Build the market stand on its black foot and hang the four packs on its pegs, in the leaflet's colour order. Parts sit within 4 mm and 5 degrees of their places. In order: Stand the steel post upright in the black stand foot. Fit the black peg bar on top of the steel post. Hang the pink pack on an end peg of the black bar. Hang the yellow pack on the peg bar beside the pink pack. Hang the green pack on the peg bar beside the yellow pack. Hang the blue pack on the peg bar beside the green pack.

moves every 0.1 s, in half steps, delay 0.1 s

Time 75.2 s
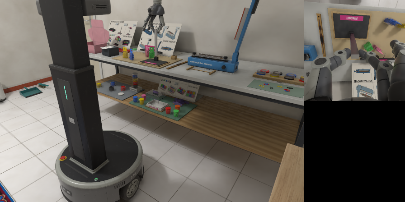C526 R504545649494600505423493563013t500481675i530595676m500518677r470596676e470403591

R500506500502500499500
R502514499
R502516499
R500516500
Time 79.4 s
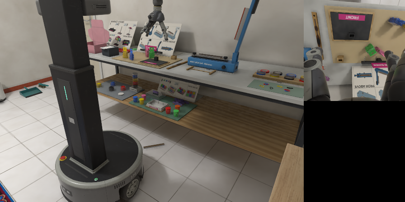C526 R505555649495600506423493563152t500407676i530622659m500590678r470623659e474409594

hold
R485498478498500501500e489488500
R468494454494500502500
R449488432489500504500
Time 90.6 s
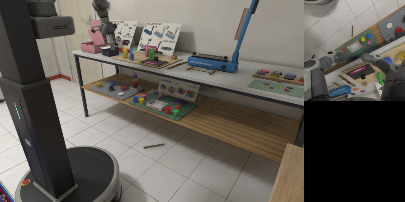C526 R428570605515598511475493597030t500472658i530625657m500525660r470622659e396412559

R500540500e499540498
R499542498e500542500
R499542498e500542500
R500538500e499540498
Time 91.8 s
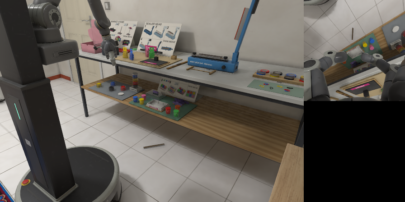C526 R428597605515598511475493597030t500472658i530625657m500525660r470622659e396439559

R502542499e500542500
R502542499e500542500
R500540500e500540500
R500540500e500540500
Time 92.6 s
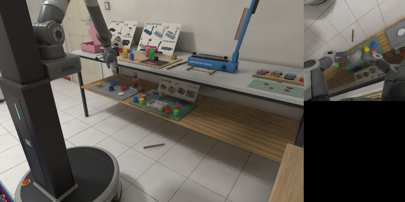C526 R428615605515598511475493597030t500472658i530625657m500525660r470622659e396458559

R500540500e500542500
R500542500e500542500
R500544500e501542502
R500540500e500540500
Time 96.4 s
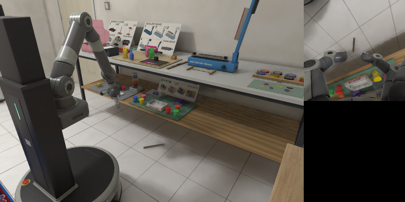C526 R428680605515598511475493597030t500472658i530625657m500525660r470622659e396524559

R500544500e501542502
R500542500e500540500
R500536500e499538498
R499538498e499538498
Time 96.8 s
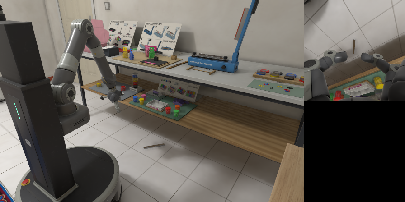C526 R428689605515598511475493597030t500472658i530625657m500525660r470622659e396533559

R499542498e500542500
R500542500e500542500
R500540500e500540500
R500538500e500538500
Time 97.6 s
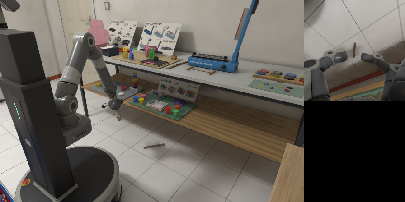C526 R428707605515598511475493597030t500472658i530625657m500525660r470622659e396550559

R500538500e500540500
R500534500e500536496
R500526500e498532490
R500518500e497522493
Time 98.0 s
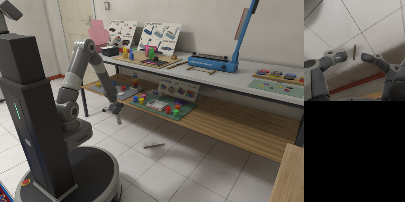C526 R428715605515598511475493597030t500472658i530625657m500525660r470622659e396559558

R500508500e499510498
Re501502502
hold
hold
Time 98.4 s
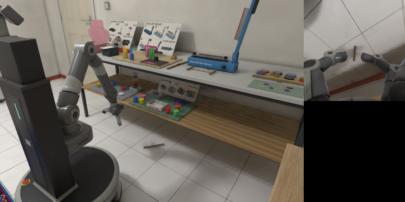C526 R428717605515598511475493597030t500472658i530625657m500525660r470622659e395562557

hold
R508526503499500498500
R515554507
R526580512
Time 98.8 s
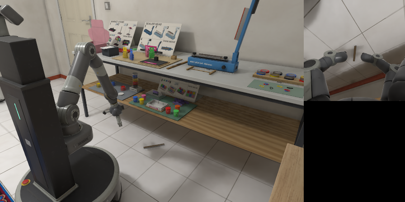C526 R429723606515598510475494597030t500472658i530625657m500525660r470622659e397566562

R533594513
R534604515
R534602517501500497500
R537600518
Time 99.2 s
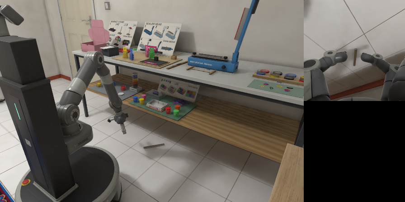C526 R436742609515598510476494597030t500472658i530625657m500525660r470622659e403579572

R539600519
R544600520
R545598522501500497500
R547596523
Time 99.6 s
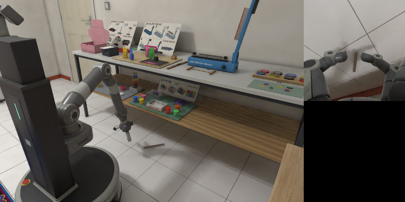C526 R446767614516598509476495597030t500472658i530625657m500525660r470622659e413606583

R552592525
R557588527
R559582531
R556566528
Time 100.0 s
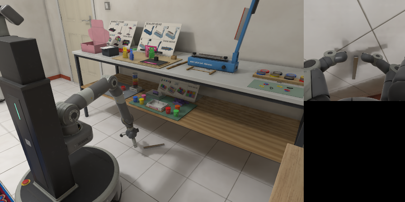C526 R456785619517598509476495597030t500472658i530625657m500525660r470622659e420623584

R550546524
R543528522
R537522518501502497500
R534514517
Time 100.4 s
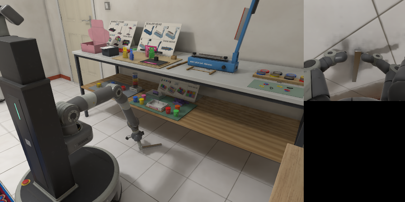C526 R468795625517598509476495597030t500472658i530625657m500525660r470622659e427641580

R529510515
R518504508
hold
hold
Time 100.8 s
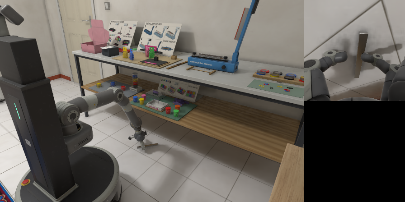C526 R472796627518598509477495597030t500472658i530625657m500525660r470622659e429644579

R500500500
R499500503
R484502508
R467506515
R465512515
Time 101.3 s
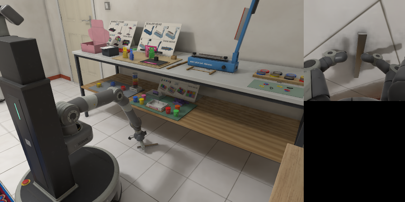C526 R469797628518598510476495597030t500472658i530625657m500525660r470622659e426644580

R473520512501500502500
R486522508
R497518503
hold
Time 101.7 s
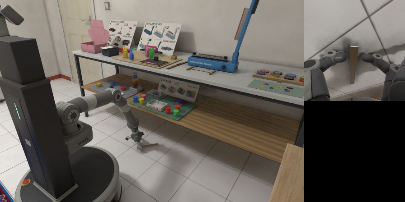C526 R464801631517598510477494597030t500472658i530625657m500525660r470622659e424649581

R499502498
hold
R500500500
hold
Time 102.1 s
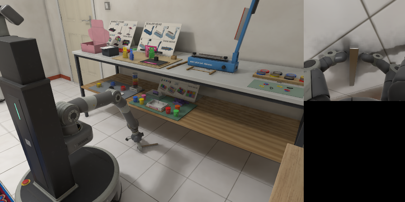C526 R464801631517598510476494597030t500472658i530625657m500525660r470622659e424649581

hold
R500502500
hold
R500502500
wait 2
Rt500504500m500496500r500503497
hold
Rm500496500
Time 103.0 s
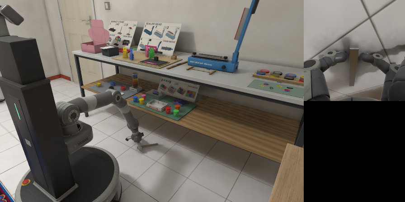C526 R464802630517598510476494597027t500473657i530625657m500524660r470622660e424649581

Rt500504500m500496500r500503497
Rm500496500
Rt500503500m500496500
Rt500503500m500496500
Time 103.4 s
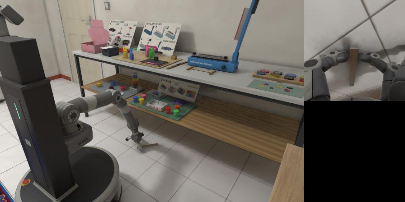C526 R464802631517598510476494597018t500477658i530625657m500519660r470621660e424649581

Rt500500501m500500501
Rt500500499i500499501m500498499r500503497
Rt500502498i500495504m500495497r500500499
Rt500504498i500493506m500493496r500496504
R500502500i500493506r500493505
Rt500505499i500492506m500493498r500493505
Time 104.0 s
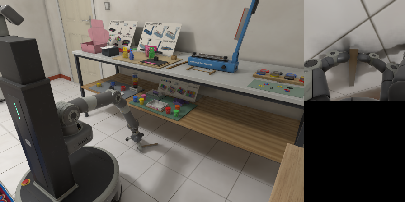C526 R464802631517598510476494597016t500478657i530619662m500517659r470616665e424649581

Ri500492506r500492505
Ri500492506r500492505
Ri500492505m500493497r500492505
Ri500492505r500492505
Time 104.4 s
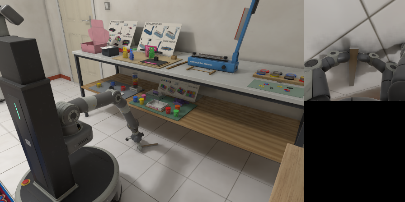C526 R464802631517598511476493597015t500478657i530615665m500516660r470606671e424649581

Ri500492505r500493504
R501504497
Ri500492505
Rr500498501
R501500497
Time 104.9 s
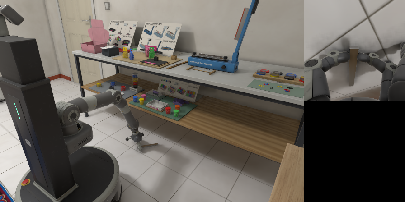C526 R464802631517598511476493597015t500478657i530613666m500516660r470599675e425649581

R500492496
R499486496i500492505r500498501
R495486498i500492505
R489486498i500492505
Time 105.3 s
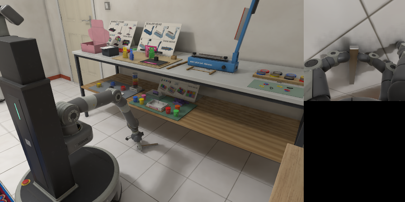C526 R464800631517598511476494597015t500478658i530606670m500516660r470598675e425647581

R480486497i500492504
R467486493499500498500i500493503
R453488488
R443488490499500496500i500497501
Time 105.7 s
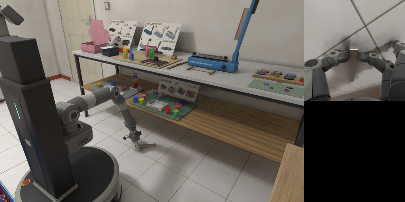C526 R458797629518598510476494597015t500478658i530597675m500516660r470597676e421642584

R439488487500500494500
R441486486499500492500
R444486487499500492500
R443482490499500492500
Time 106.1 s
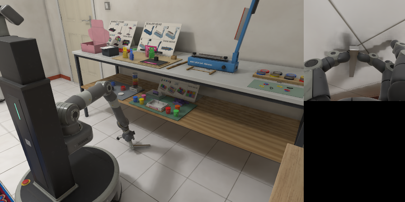C526 R444793626523597510476495597015t500478658i530595676m500516660r470597676e403635592

R444476489499500492500t500505498m500492496
R449468489499500492500
R453462490497502493500t500505498m500493497
R458458490497502493500
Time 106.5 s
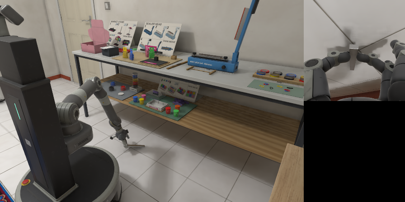C526 R434788624527596510476496597013t500479658i530595676m500515659r470597676e389630595

R463454493499500492500
R468448495499500492500t500506498
R473446495499502492500
R480444497499500492500
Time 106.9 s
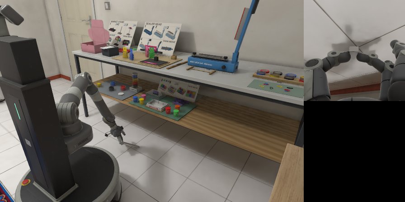C526 R426777622533594510477498597012t500479658i530595676m500515660r470597676e373622595

R484442497499500492500
R487442499499502492500
R491442499497502493500
R494440500497500493500
